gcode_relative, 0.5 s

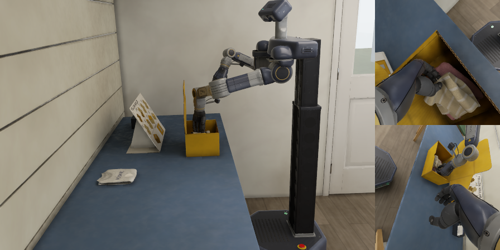R 331 -343 273, 17 -26 -95, 38 91 -18, 45, tips 15 17 124, 21 76 126, 4 77 125, -13 77 121, -27 79 109. L 462 -44 81, 4 50 -87, 0 87 50, 0, tips 15 -43 123, 21 -58 125, 4 -57 125, -13 -53 122, -28 -54 109. Base. Camera 497 1956 728, 2 -96 -29, -100 -1 -4

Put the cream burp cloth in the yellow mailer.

T1 G91 G1 X0.0 Y0.4 Z0.1
T2 G91 G1 X0.2 Y-5.1 Z-3.9 A-13.4 B0.0 C0.0 S0.0
